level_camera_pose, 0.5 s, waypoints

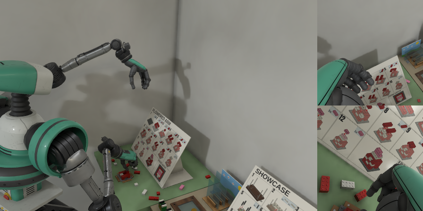R -123 827 1121, 12 99 9, 87 -15 47, 13, tips 15 27 124, 15 67 126, 6 44 74, -10 40 66, -22 39 59. L -78 379 1147, 5 94 -35, -91 -11 -40, 45, tips 15 -17 124, 21 -77 125, 4 -77 125, -13 -77 122, -28 -80 109. Base. Camera 878, 1 38 92, 100 -3 0
R469707530512599509587485547013t500500500i500500500m500500500r500500500l500500500 L480595537505594465409489460045t500500500i500500500m500500500r500500500l500500500 B500500500

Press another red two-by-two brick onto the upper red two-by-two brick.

R469707530512599509587485547014t500499500 L480595537505594465409490460045
